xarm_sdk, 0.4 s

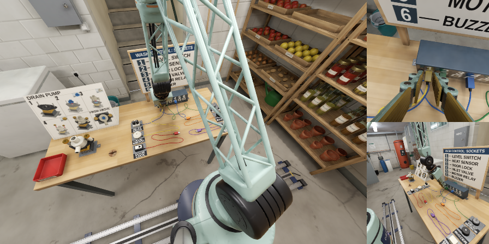R 736 144 64, 49 2 -87, 2 -100 -1, 26. Camera 50 188 745, 56 -18 -81, -30 -95 0
arm.set_servo_cartesian([736.0, 144.2, 64.2, -179.4, -29.4, 0.9])
arm.set_gripper_position(126)

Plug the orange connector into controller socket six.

arm.set_servo_cartesian([713.7, 132.9, 93.1, -179.4, -29.4, 3.4])
